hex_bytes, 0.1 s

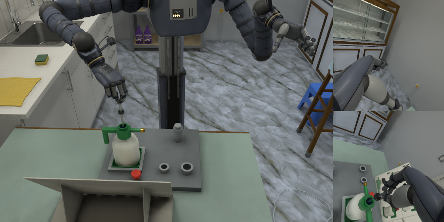R -179 568 849, 8 100 -5, 77 -9 -63, 2, tips 16 38 124, 24 54 125, 6 56 125, -10 40 65, -21 39 58. L 420 419 910, -17 52 -84, -96 12 27, 96, tips 15 12 123, 21 -106 124, 4 -106 125, -13 -107 122, -28 -104 102. Base. Camera 899, -1 59 81, 100 2 0

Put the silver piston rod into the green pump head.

7FB7F38AF800800800FDC800800800800800800800800800800800800800800800800800800800800800000800800800800800800800800800800800800800800800800800800
